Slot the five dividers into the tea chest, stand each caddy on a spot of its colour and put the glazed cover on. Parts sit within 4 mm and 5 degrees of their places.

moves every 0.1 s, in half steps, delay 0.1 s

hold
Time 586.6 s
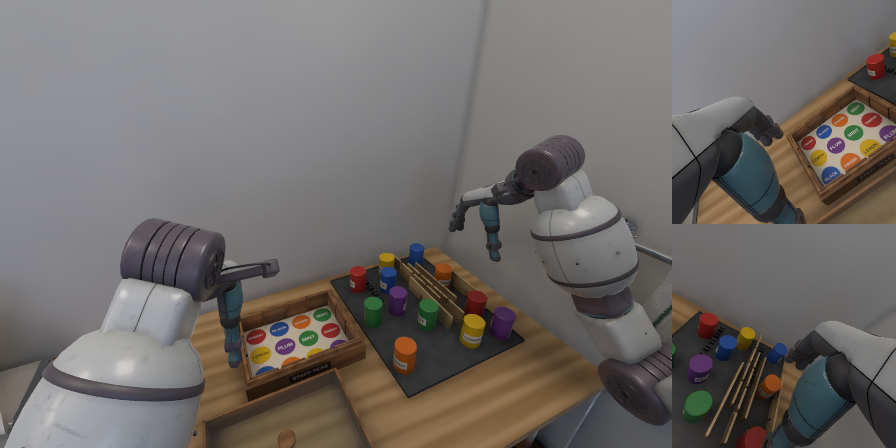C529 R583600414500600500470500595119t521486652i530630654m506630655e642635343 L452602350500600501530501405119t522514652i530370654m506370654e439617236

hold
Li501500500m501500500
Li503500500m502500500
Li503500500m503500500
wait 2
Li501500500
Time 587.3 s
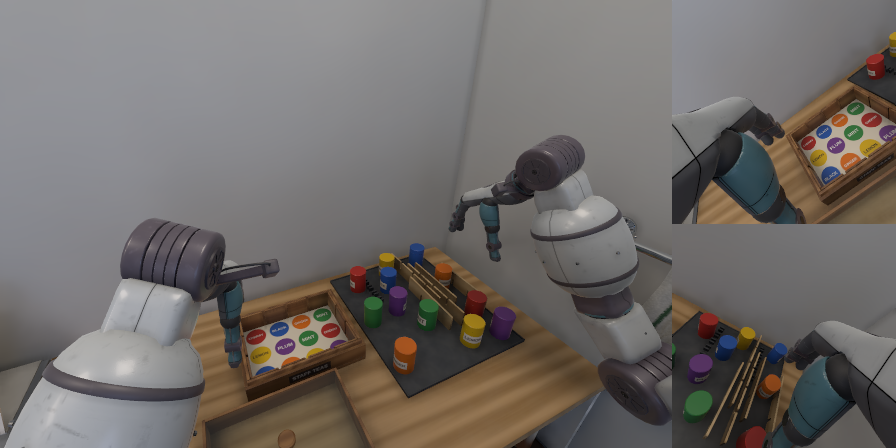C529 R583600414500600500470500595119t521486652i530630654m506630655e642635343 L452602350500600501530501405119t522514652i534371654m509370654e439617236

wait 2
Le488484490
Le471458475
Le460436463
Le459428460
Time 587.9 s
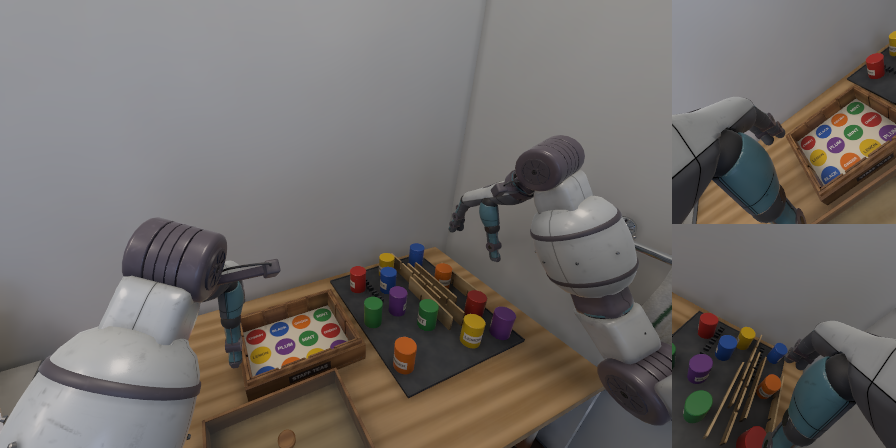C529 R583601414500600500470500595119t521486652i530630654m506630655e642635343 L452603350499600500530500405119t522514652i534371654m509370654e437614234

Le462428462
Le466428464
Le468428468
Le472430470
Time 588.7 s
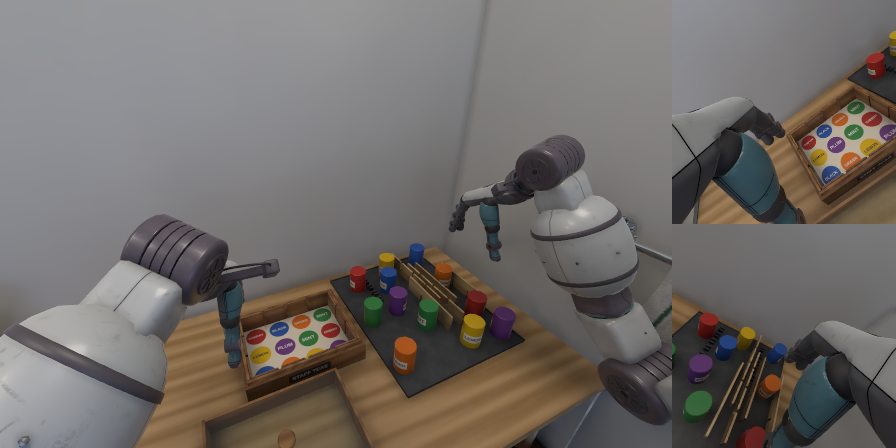C529 R583600414500600500470500595119t521486652i530630654m506630655e642635343 L452603350499600500530500405119t522514652i534371654m509370654e424583221

Le488446485
Le490450486
Le491454487
Le494460491
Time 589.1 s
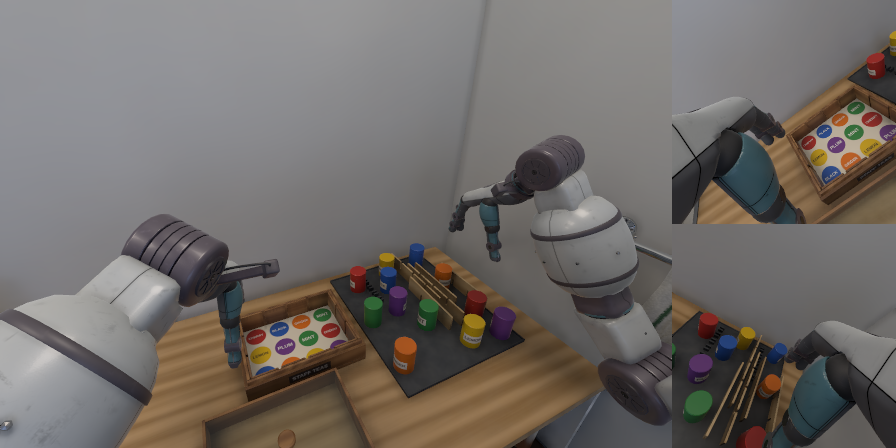C529 R583600414500600500470500595119t521486652i530630654m506630655e642635343 L452602350499600500530500405119t522514652i534371654m509370654e422576220

Le494462491
Le495468492
hold
hold
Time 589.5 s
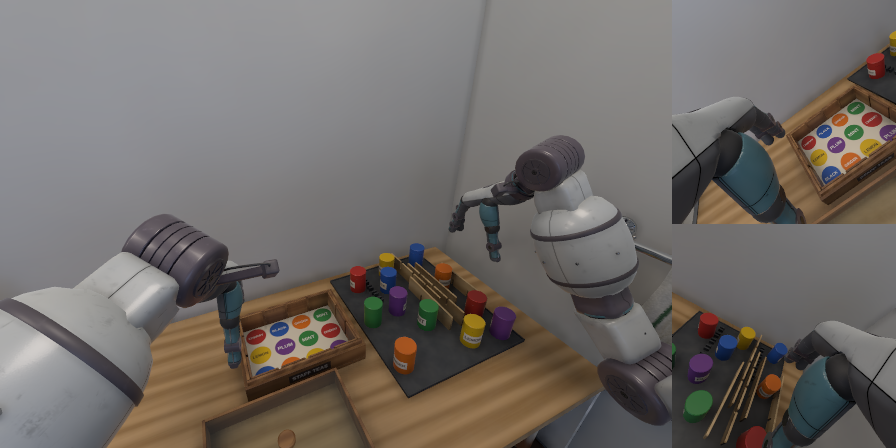C529 R583601414500600500470500595119t521486652i530630654m506630655e642635343 L452603350500600500530501405119t522514652i534371654m509370654e421568218

hold
hold
R483484497504498500500 Lt500499500i500504501m500501500
R467464493508494503500 Lt500496501i500507501m500505500
R444442488514490504500 Lt500493501i500510501m500508500
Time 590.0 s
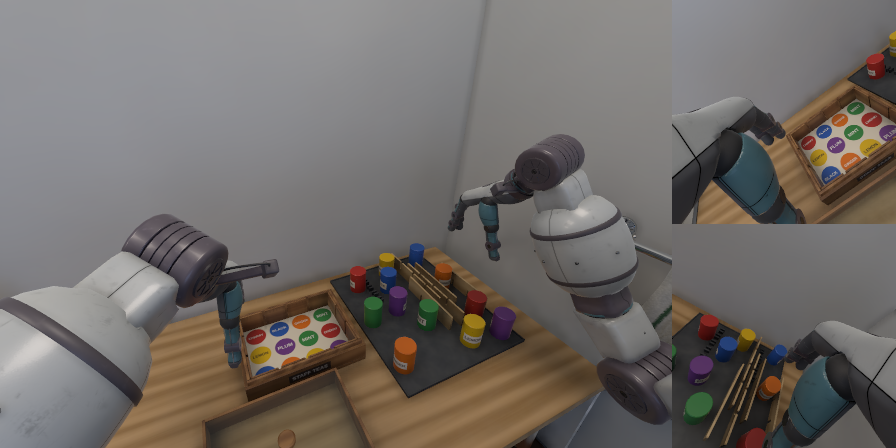C529 R581599413500600501469499595119t521486652i530630654m506630655e642635343 L452602350500600500530501405119t522513652i534373654m509370654e421568218

R431430485517486506500e490460534 L498500499t500491501i500510500m500510500
R421422483519486507500e490454539 Lt500490500i500510499m500510500
R422416484518486509500e479452537 Lt500490500i500509500m500510500
R418416484520484510500e481448538 Lt500490500i500509500m500510500
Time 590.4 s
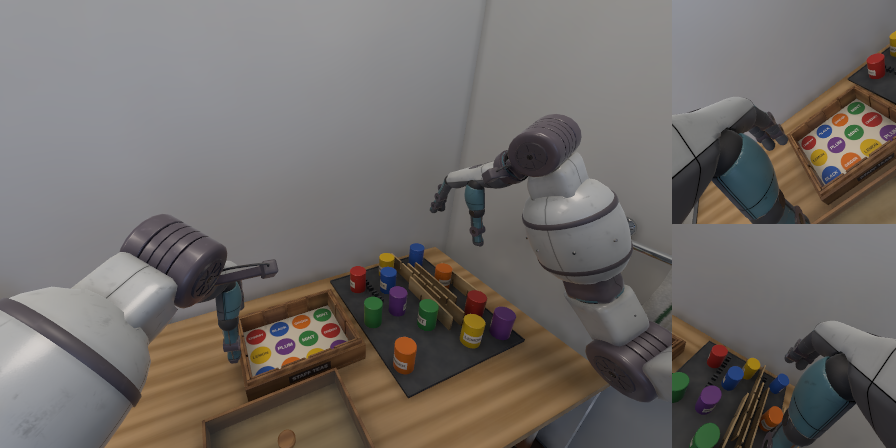C529 R567585411495599513461487591119t521486652i530630654m506630655e638628349 L452602350500600501530501405095t522501653i534388654m509383654e421568218

R418418484520484510500e482448536 Lt500489500i500510500m500511500
R420420485520484510500e488444537 Lt500489500i500511500m500511500
R420418485517484511500e485442535 Lt500489500i500505500m500511500
R422418484519486512500e481442530 Lt500491500i500505500m500505500
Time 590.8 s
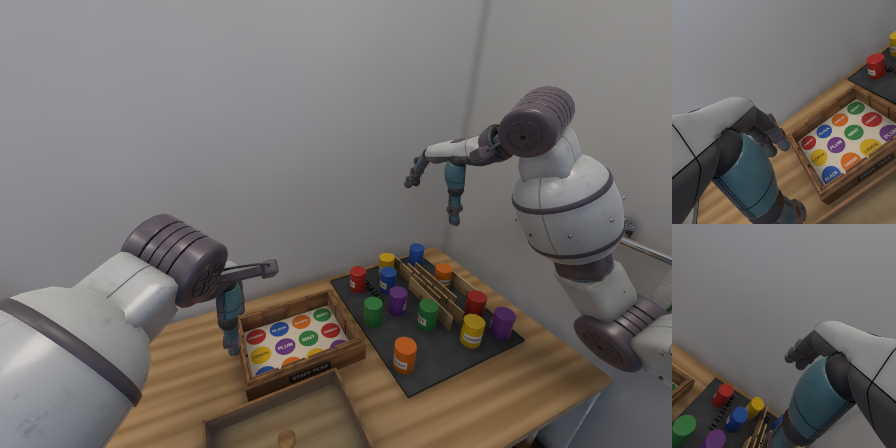C529 R550568408488596525453472584119t521486652i530630654m506630655e633617356 L452603350500600500530501405069t522488653i534400655m509397654e421568218

R421418483518484513500e487438532 Lt500497500i500504500m500505500
R420420485518484513500e480444528 Lt500498500i500503500
R421418486518484513500e485438528 Lt500498500
R421420486516484515500e484438525 Lt500488499i500506499m500506499
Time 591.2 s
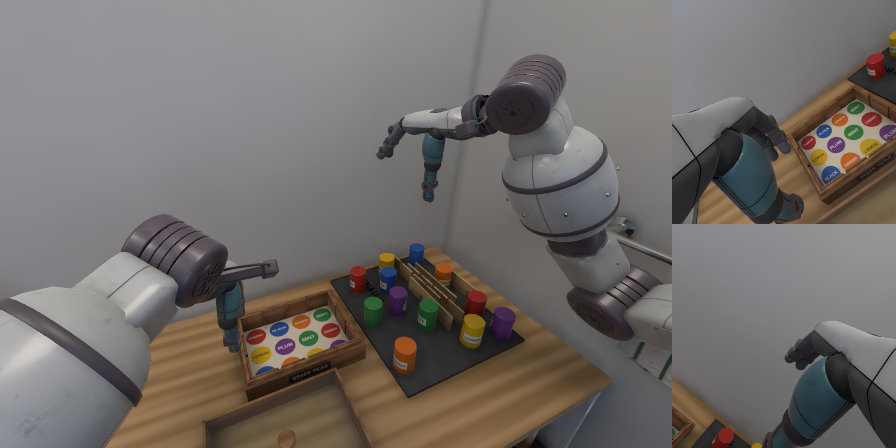C529 R534552405477591534447459575119t521486652i530630654m506630655e630604363 L452602350500600500530501405058t522482653i534404655m509403654e421568218

R424420485516486515500e495432527 Lt500499500i500501500m500501500
R432432488513486513500e498438522 Li500499500
R443442490511488512500e491456514
R459456493508490510500e487474506
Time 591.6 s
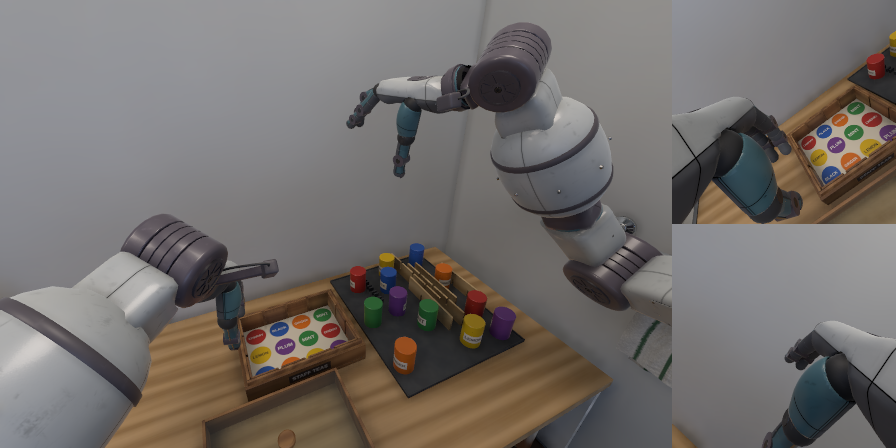C529 R519536402467585540445448565119t521486652i530630654m506630655e627591368 L452602350500600501530501405053t522479653i534405654m509405654e421568218

R470470495507494507500e496480507
R485482498e506482506
hold
hold
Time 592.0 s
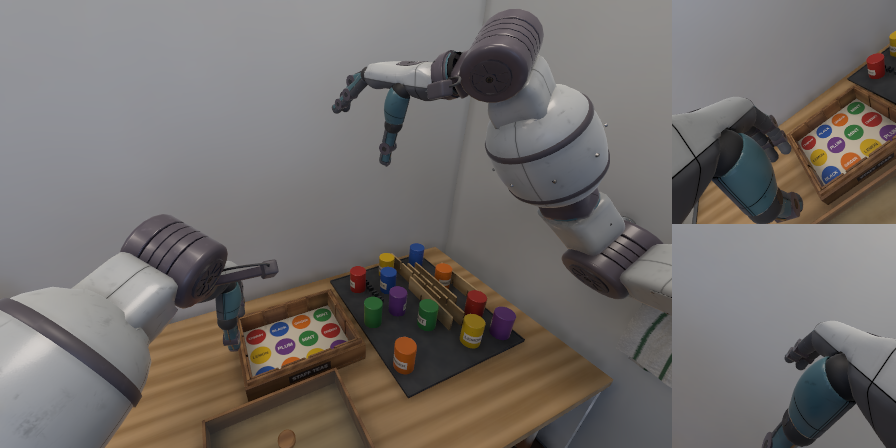C529 R513531402462582542445443561119t521486652i530630654m506630655e626585370 L452602350500600501530501405055t522480653i534405654m509405654e421568218

R500502500
hold
hold
hold
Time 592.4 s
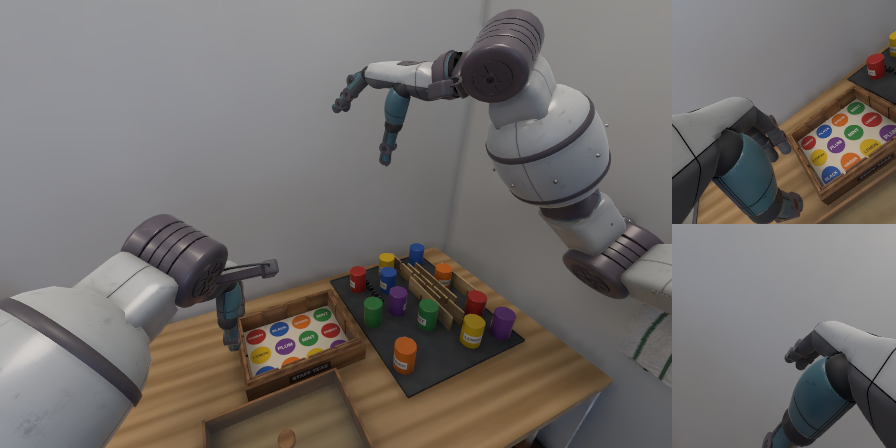C529 R513531402462582542445443561119t521486652i530630654m506630655e626585370 L452602350500600501530501405055t522480653i534405654m509405654e421567218

B500501497
B500503494
B500503493
hold
hold
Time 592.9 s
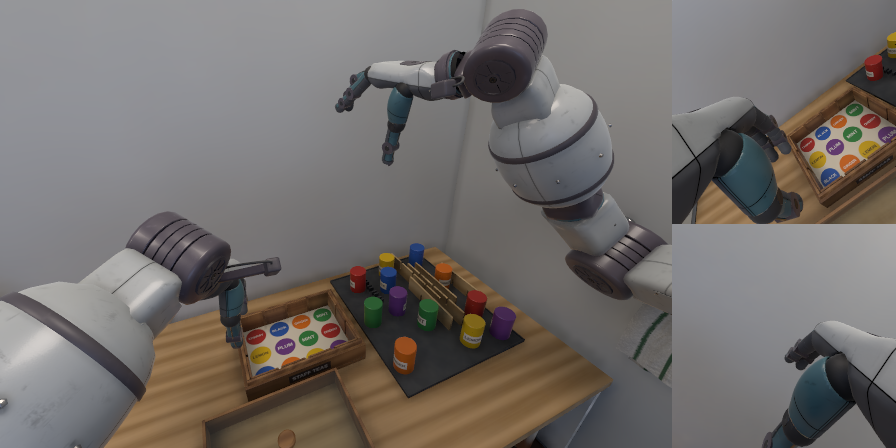C529 R515531402462582543445443562119t521486652i530630654m506630655e627585369 L453602352500600501529501404055t522480653i534405654m509405654e420567220

hold
hold
hold
hold
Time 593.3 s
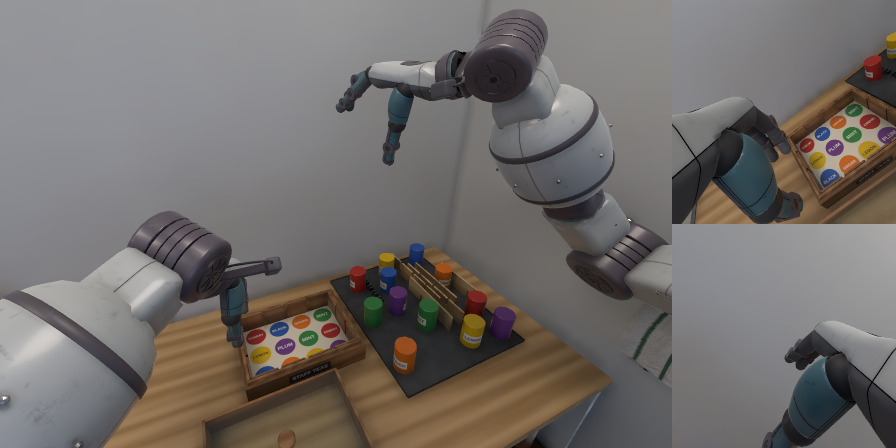C529 R515531402462582543446443562119t521486652i530630654m506630655e628585369 L453602352500600501529501404055t522480653i534405654m509405654e420567220

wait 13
Re484510495
Re462530486
Re445546478
Re435548472
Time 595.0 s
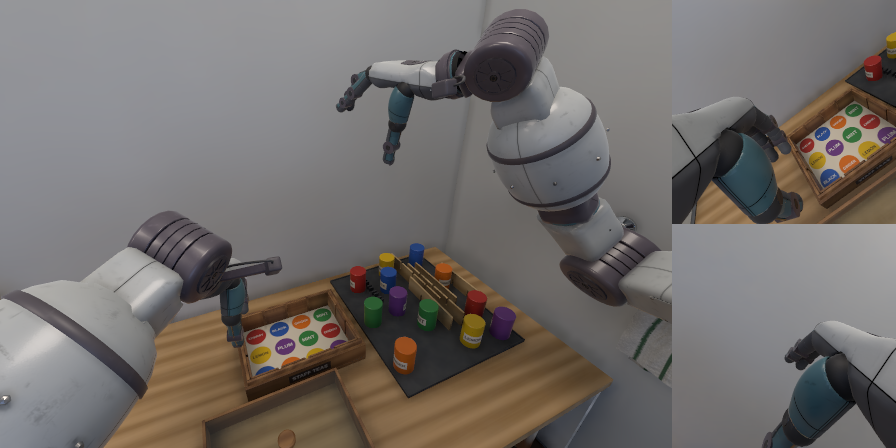C529 R515531402462582543445443562119t521486652i530630654m506630655e624588368 L453602352500600501529501404055t522480653i534405654m509405654e420567220

R500500500e430546469
Re428542468
Re428540465
Re429534463
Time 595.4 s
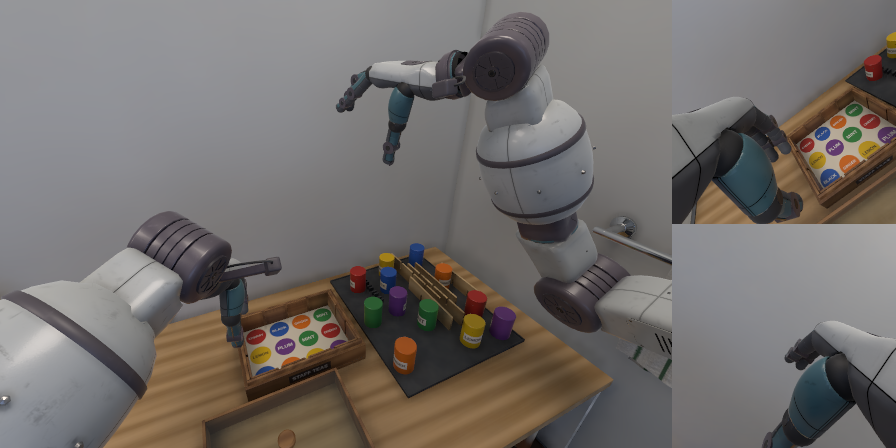C529 R515531402462582542445443561119t521486652i530630654m506630655e611597362 L453603352500600500529501404055t522480653i534405654m509405654e420567220

Re428530461
R500500500e446520469
hold
hold
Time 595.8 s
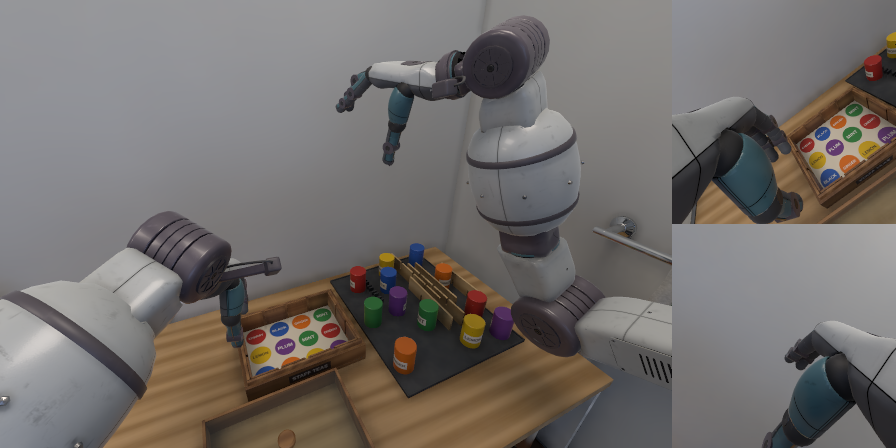C529 R515531402462582542445443561119t521486652i530630654m506630655e598604354 L453602352500600501529501404055t522480653i534405654m509405654e420567220

hold
hold
hold
hold
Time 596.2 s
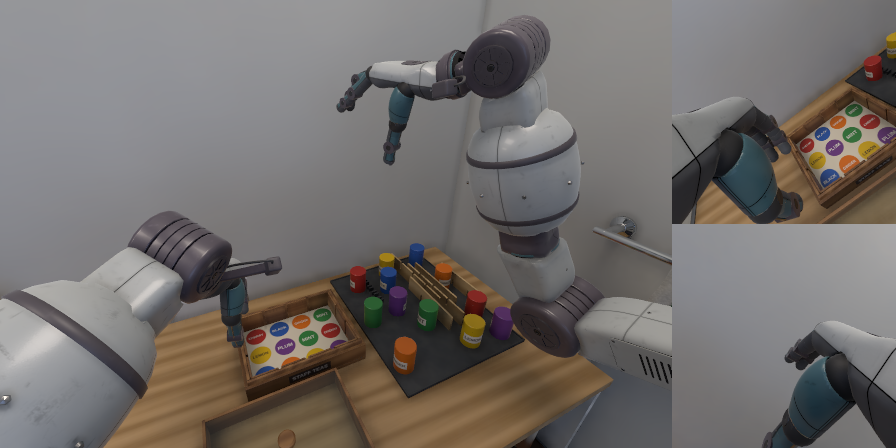C529 R515531402462582543445443561119t521486652i530630654m506630655e597604354 L453602352500600501529501404055t522480653i534405654m509405654e420567220

B500503494
B499508482
B499514467
B499520453
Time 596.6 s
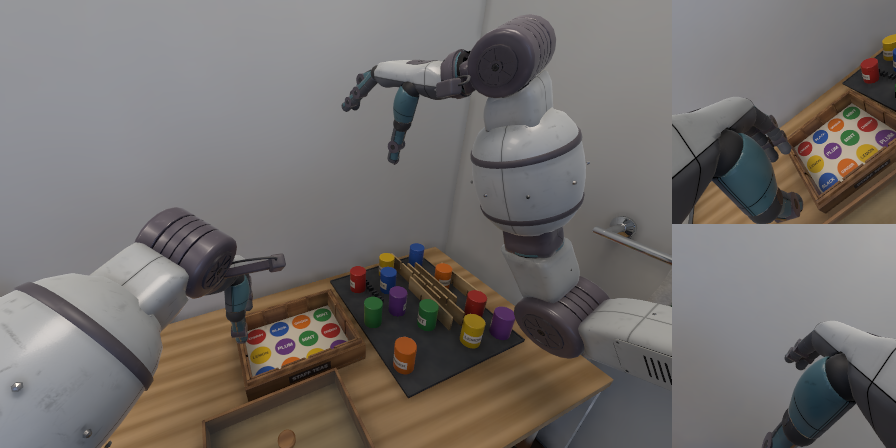C529 R519531404464582544447443563119t521486652i530630654m506630655e599603354 L455602355500600501526501403055t522480653i534405654m509405654e419567223

B499526441
B498531431
B498534424
B499535420
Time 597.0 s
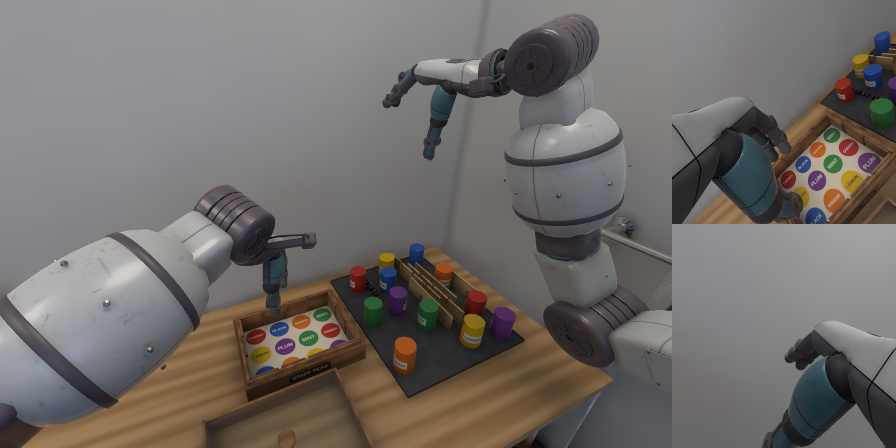C529 R540531411472582549459443571119t521486652i530630654m506630655e610604349 L470602374500600500509500400055t522480653i534405654m509405654e412567247

B499535419
B499535420
B499533425
B499530432
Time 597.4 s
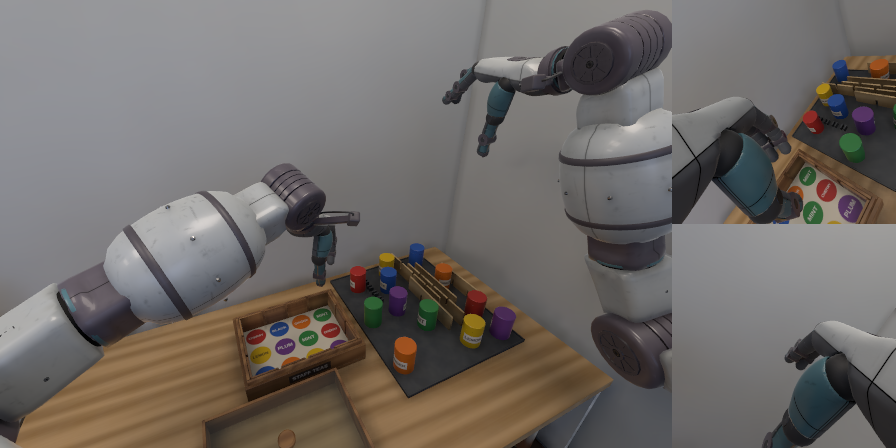C529 R571531414483582554475443578119t521486652i530630654m506630655e625604338 L493603394500600500487500401055t522480653i534405654m509405654e409567283

B499525443
B499519454
R502500500 B499513468
B499507483
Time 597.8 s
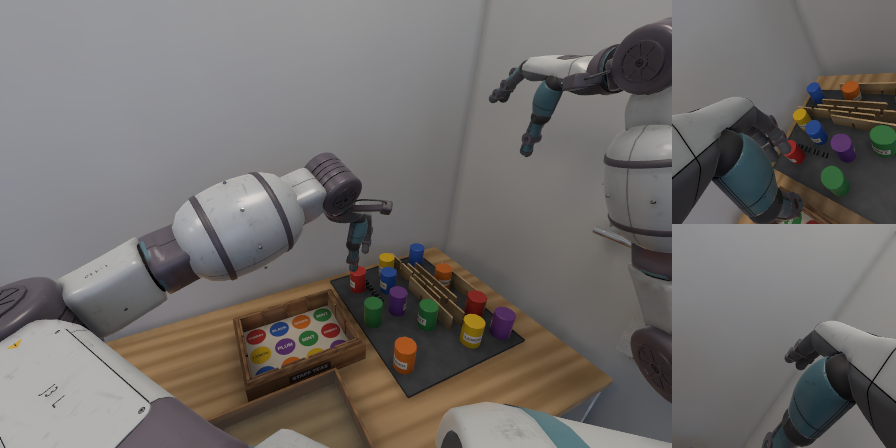C529 R591531413492582556487443581119t521486652i530630654m506630655e634604328 L512603405500600500472500404055t522480653i534405654m509405654e412567310

hold
hold
hold
hold
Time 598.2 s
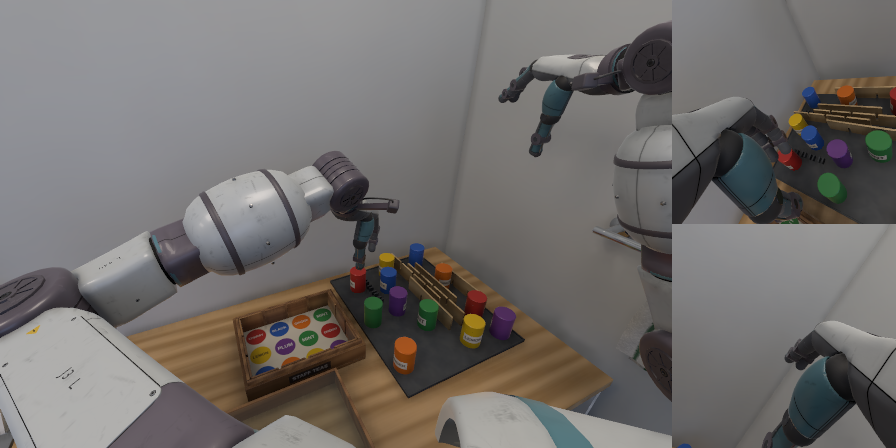C529 R594531412493582556489443581119t521486652i530630654m506630655e635604326 L514602405500600501470501404055t522480653i534405654m509405654e413567314

hold
hold
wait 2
E510500
E535500
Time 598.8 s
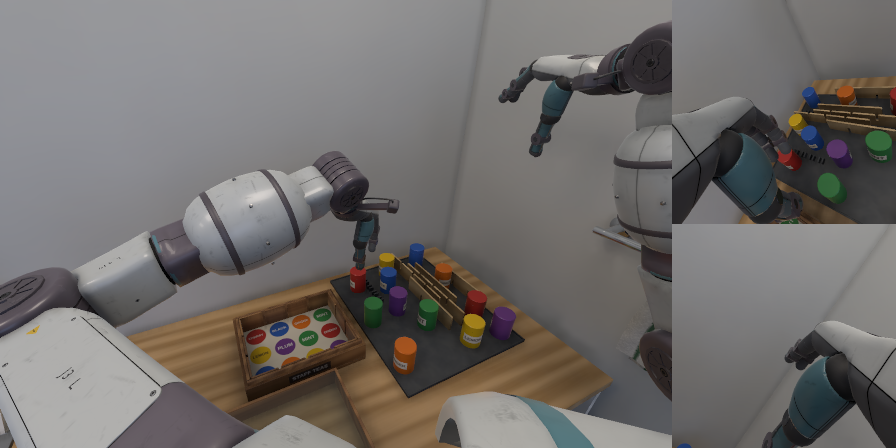C529 R594531413493582556489443581119t521486652i530630654m506630655e635604326 L514602405500600501470501404055t522480653i534405654m509405654e413567314

E568500
E596500
E607500
E596500
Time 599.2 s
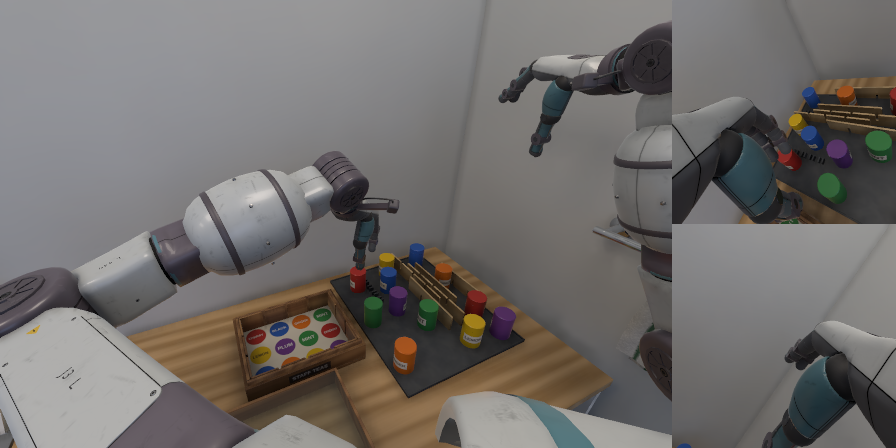C529 R594531413493582556489443582119t521486652i530630654m506630655e635604326 L514602405500600501470501405055t522480653i534405654m509405654e413567314

E567500
hold
hold
hold
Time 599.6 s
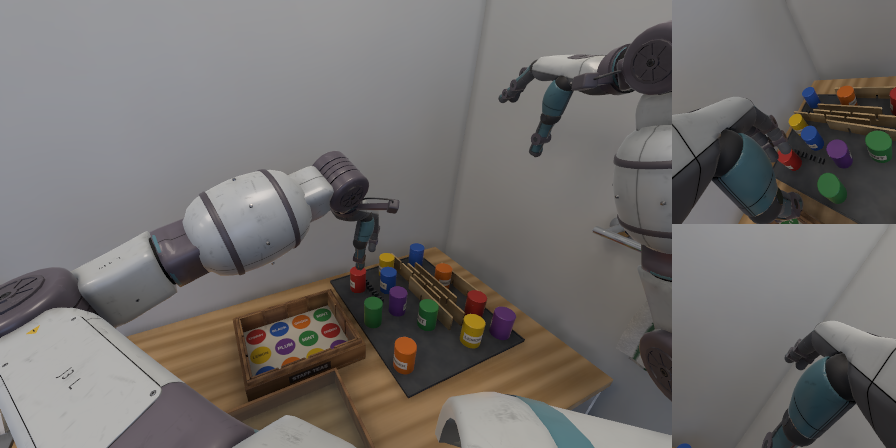C529 R594531413493582556489443581119t521486652i530630654m506630655e635604326 L514602405500600501470501405055t522480653i534405654m509405654e413567314

hold
hold
hold
L515506502500508500500
L535512503500518500500
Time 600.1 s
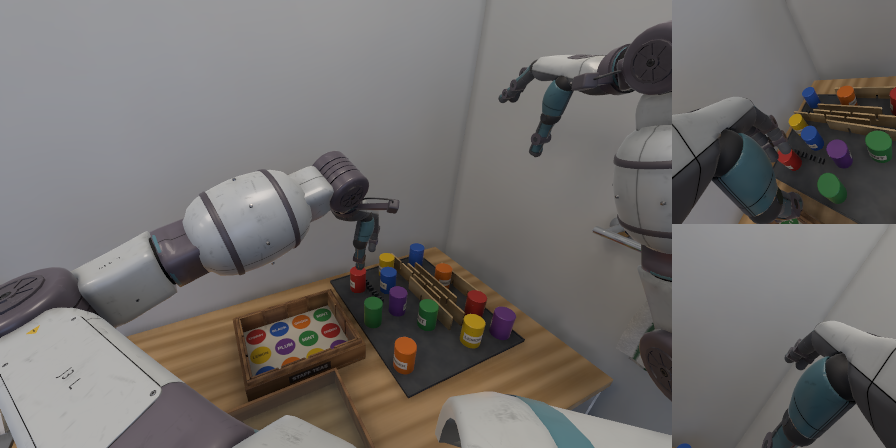C529 R594531413493582556489443581119t521486652i530630654m506630655e635604326 L514602405500600501470501405055t522480653i534405654m509405654e413567314

L557522504500528500500
L572528506500536500500
L581532506500540500500
L584530506500542500500
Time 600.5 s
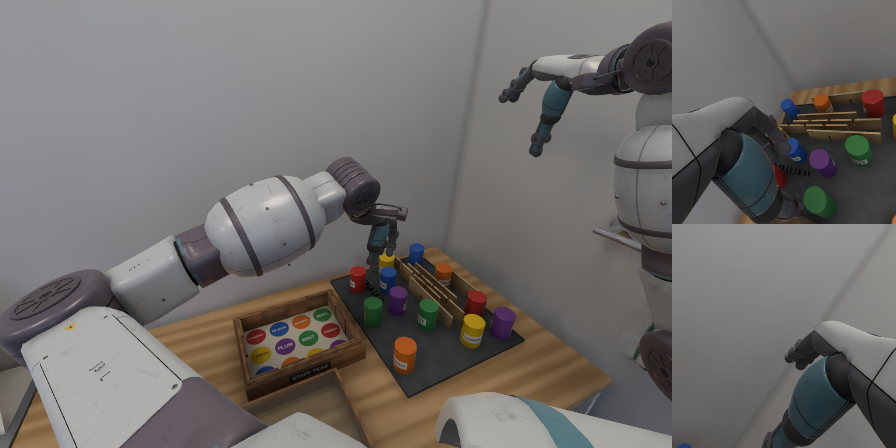C529 R594531413493582556489443582119t521486652i530630654m506630655e635604326 L526607406500600501451500413055t522480653i534405654m509405654e418572320

L583530507500542500500
L586530507500542500500e553534548
L586532507500542500500e554534546
L584530506500542500500e559532547
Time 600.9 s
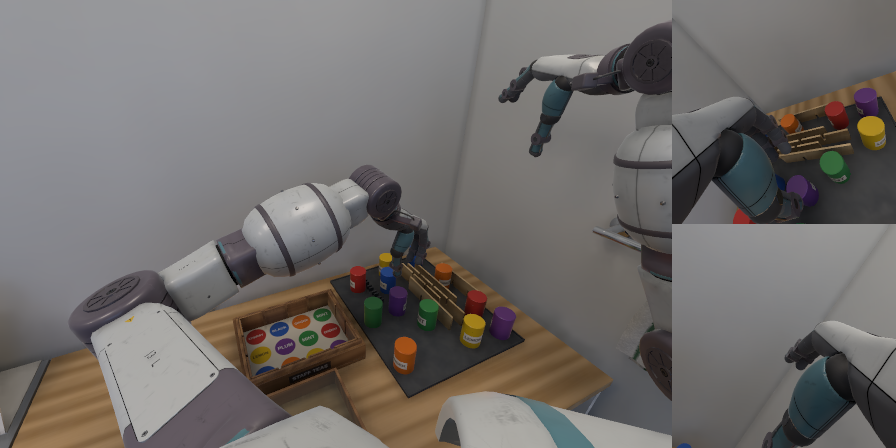C529 R594531413493582556489443582119t521486652i530630654m506630655e635603326 L543613408499600501428500431055t522480653i534405654m509405654e428580330

L584532506500542500500e561534546
L583528507501542498500
L584532506500542500500
L584530506500542500500
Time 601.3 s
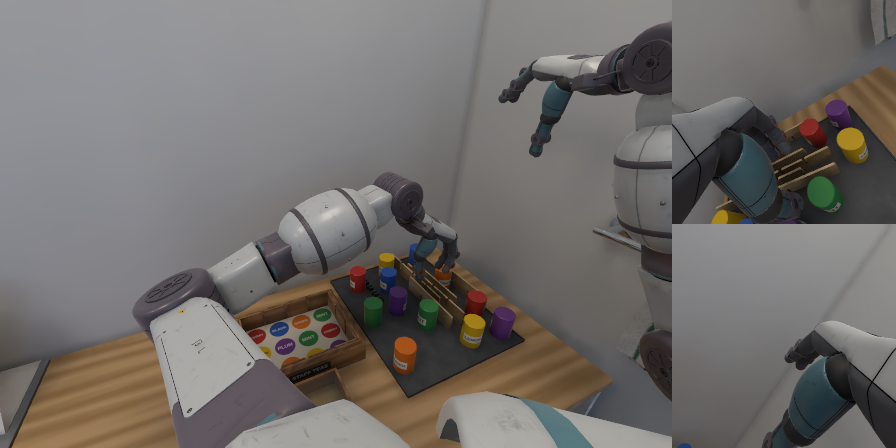C529 R594531413493582556489443582119t521486652i530630654m506630655e635604326 L560619410500600501411500455055t522480653i534405654m509405654e441587339

L586532507500542500500
L583530507500542500500
L583532507500542500500
L581532506500540500500e585516536
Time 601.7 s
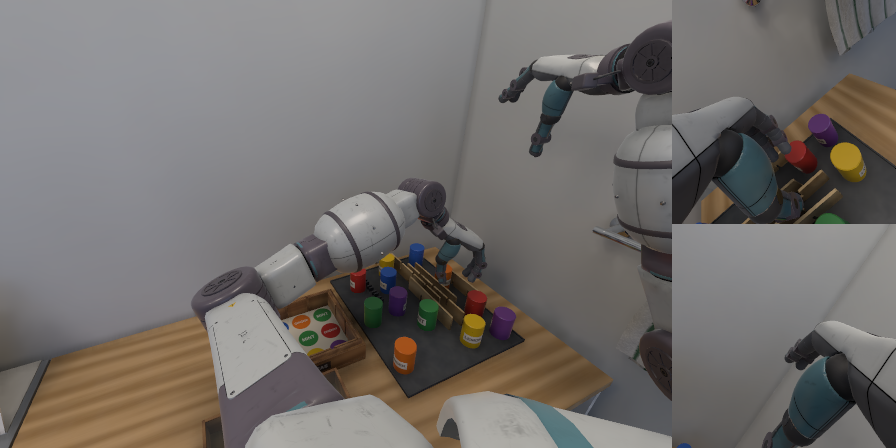C529 R594531413493582556489443582119t521486652i530630654m506630655e635603326 L576625411499600501402499483055t522480653i534405654m509405654e457593348

L573534504500536500500
L562530505501530498500
L545528502501522498500
L527524501500514500500
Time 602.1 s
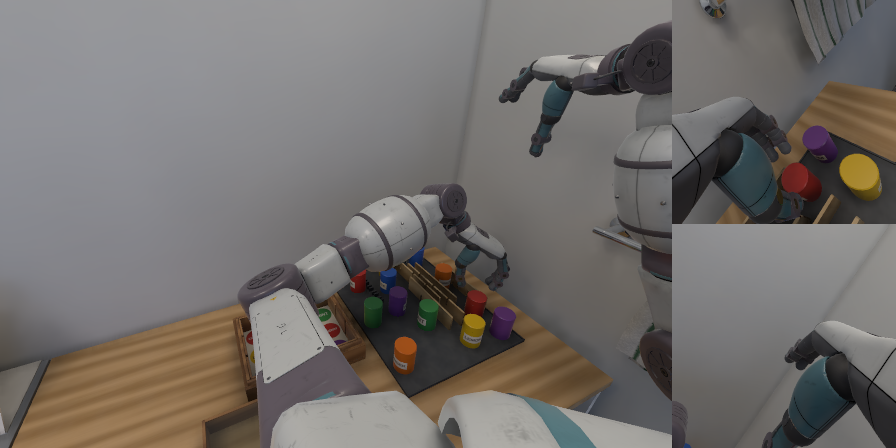C529 R594531413493582556489443582119t521486652i530630654m506630655e635603326 L590632413500600501400500507055t522480653i534405654m509405654e473596355

L512514500
hold
hold
hold
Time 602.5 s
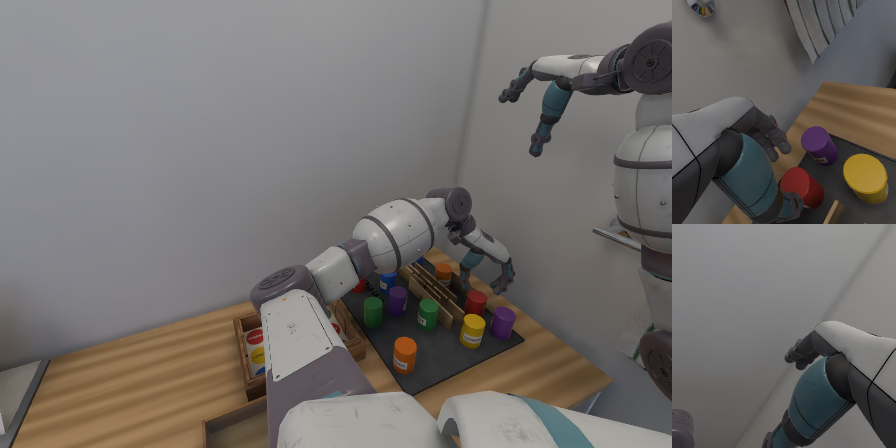C529 R594531413493582556489443582119t521486652i530630654m506630655e635603326 L593634413500600501401500511055t522480653i534405654m509405654e477598356

L497512505501500498500
L496526507
L495538504
L499540502t500498500i500501500m500502500
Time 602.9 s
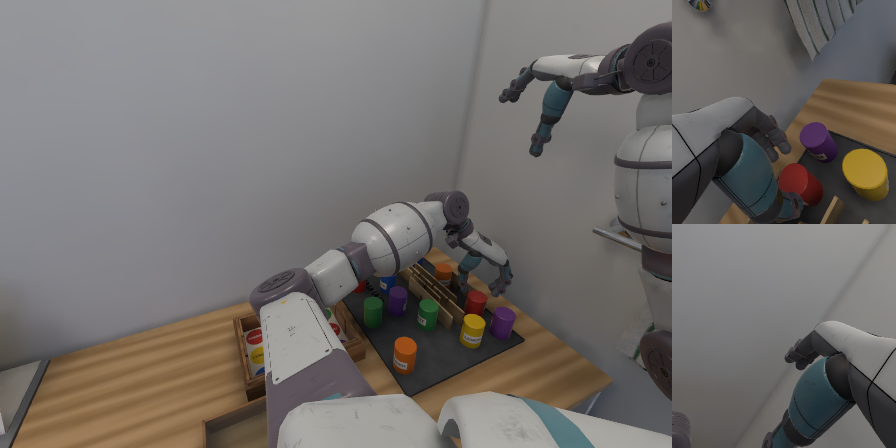C529 R594531412493582556489443581119t521486652i530630654m506630655e635604326 L592637413500600501401500511055t522480653i534405654m509405654e477599355

L499536502t500495500i500505500m500505500
L500526500
L500514500t500495500i500505500m500505500
L500508500t500496500i500504500m500505500
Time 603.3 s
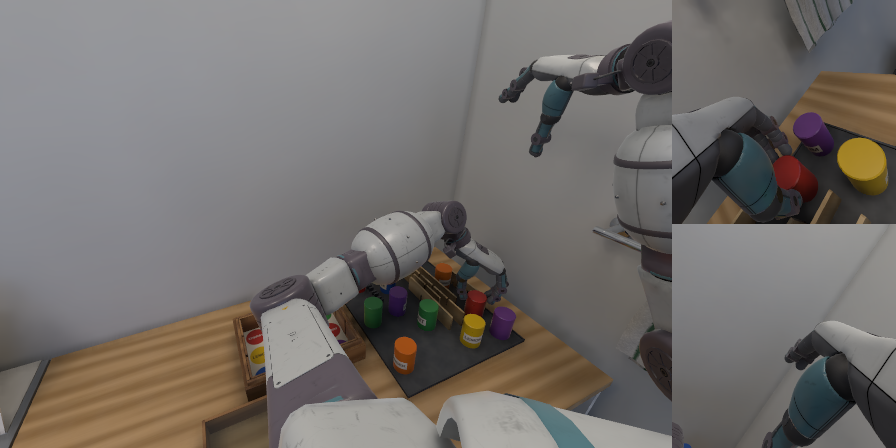C529 R594531413493582556489443582119t521486652i530630654m506630655e635604326 L592644414500600501401500511046t522476653i534409654m509409654e477602354

Lt499501500i500501500m501500500
Lt500495499i500502500m500502499
Lt500488498i499504499m500505498
Lt501483497i499507499m499508498
hold
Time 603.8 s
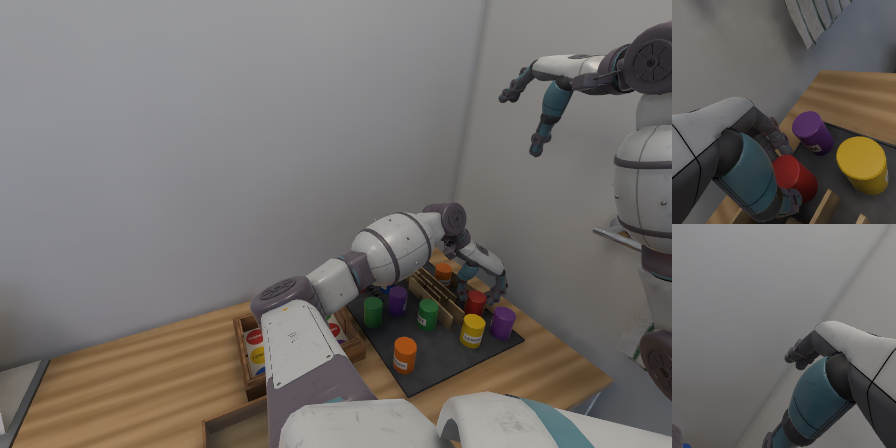C529 R594531412493582556489443581119t521486652i530630654m506630655e635604326 L592644414500600501401500511043t522475653i534411654m509411654e477602354

Lt501484497i499508499m500509498
L500498500
L500486500m500508498
L500466500e496480507
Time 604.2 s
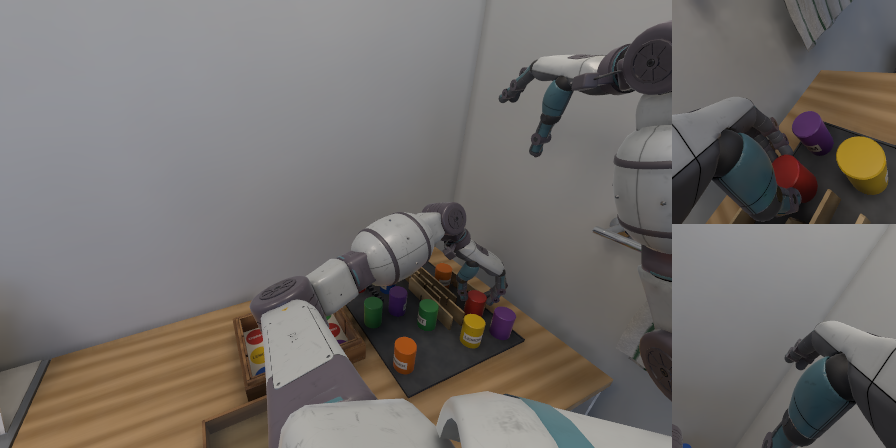C529 R594531413493582556489443582119t521486652i530630654m506630655e635604326 L592644414500600501401500511042t521474653i533411655m509411654e477602354

L499436497e491468511
L497408489e488460514
L490400474e479462509
L482404454
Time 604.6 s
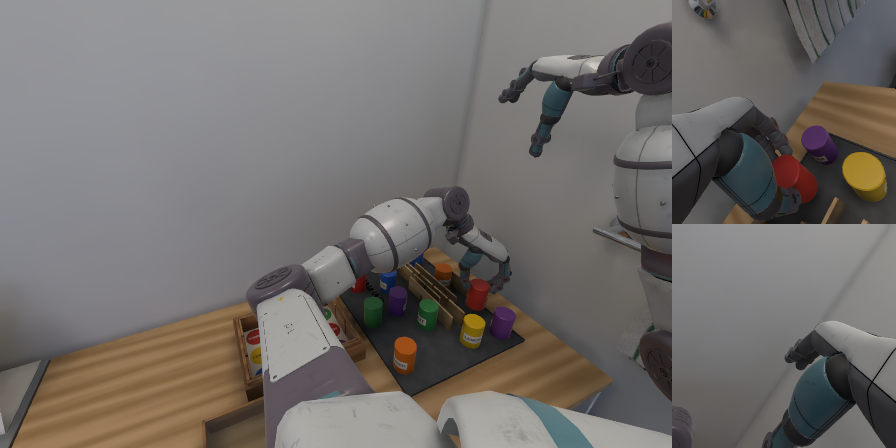C529 R594531413493582556489443582119t521486652i530630654m506630655e635604326 L592631412500600501401500511042t521474653i533411655m509411654e476597356

L472432432
L463466411
L449498403
L434516406e406502450
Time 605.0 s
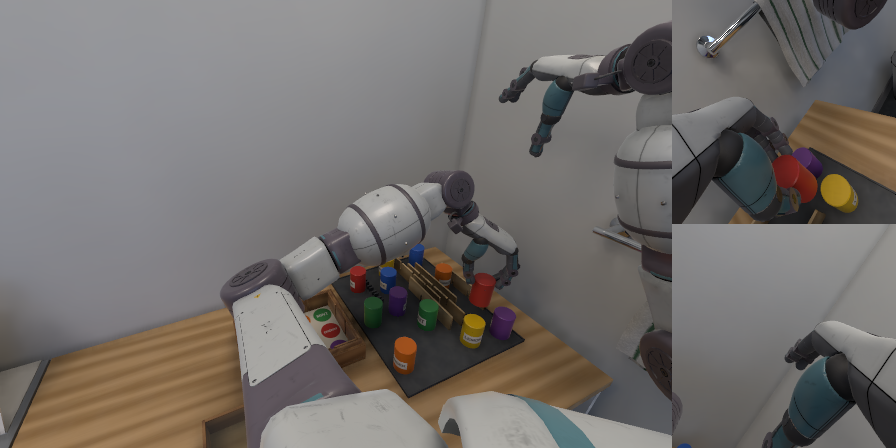C529 R594531413493582556489443581119t521486652i530630654m506630655e635604326 L586619397500600502401500511042t521474653i533411655m509411654e467593353

L414522429e400494444
L397522459e399488439
L390530487e406488438
L393544507e419488441
